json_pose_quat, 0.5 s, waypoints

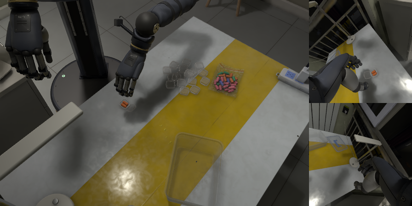R 564 81 359, 0 0 -100, 100 0 0, 34, tips 15 22 124, 21 72 125, 4 72 125, -12 72 122, -28 74 109. L 445 262 125, -1 0 -100, -81 59 1, 57, tips 15 -11 124, 21 -83 126, 4 -83 125, -12 -84 122, -28 -85 109. Camera 997 315 829, -55 4 -83, 6 100 1
{"right": {"position": [0.564, 0.081, 0.359], "rotation": [0.000, 0.707, 0.707, 0.000], "gripper": 0.034, "thumb": [0.015, 0.022, 0.124], "index": [0.021, 0.072, 0.125], "middle": [0.004, 0.072, 0.125], "ring": [-0.012, 0.072, 0.122], "little": [-0.028, 0.074, 0.109]}, "left": {"position": [0.445, 0.262, 0.125], "rotation": [0.004, 0.452, -0.892, -0.002], "gripper": 0.057, "thumb": [0.015, -0.011, 0.124], "index": [0.021, -0.083, 0.126], "middle": [0.004, -0.083, 0.125], "ring": [-0.012, -0.084, 0.122], "little": [-0.028, -0.085, 0.109]}}

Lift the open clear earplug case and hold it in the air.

{"right": {"little": [-0.027, 0.074, 0.109]}, "left": {"position": [0.451, 0.245, 0.065], "rotation": [0.001, 0.374, -0.927, -0.001], "gripper": 0.058, "thumb": [0.015, -0.010, 0.124]}}
